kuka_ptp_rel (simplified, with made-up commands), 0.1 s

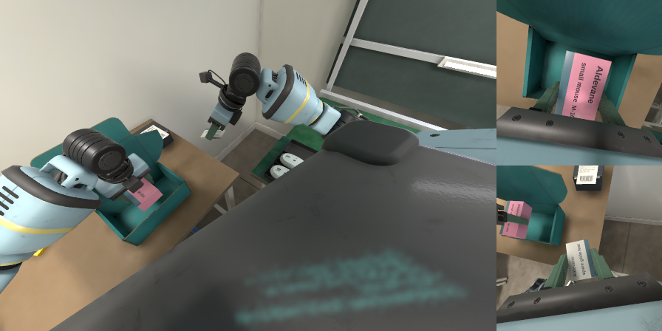R joints 69 43 -40 112 68 -86 11, 520 -190 229, 36 38 -86, 65 -76 -6, 43. L joints 81 19 -67 95 53 -103 83, 515 83 140, 20 6 -98, 33 -94 1, 66. Torso joints 475. Base. Camera 126 -43 586, 48 -35 -80, -59 -81 0

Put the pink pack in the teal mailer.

R: PTP_REL {A1 0.02, A2 -0.03, A3 -0.02, A4 -0.06, A5 -0.01, A6 0.00, A7 -0.03}
R: GRIP(35.3)
L: PTP_REL {A1 -0.84, A2 0.10, A3 -0.47, A4 -1.03, A5 -0.88, A6 1.42, A7 -0.73}
L: GRIP(59.3)
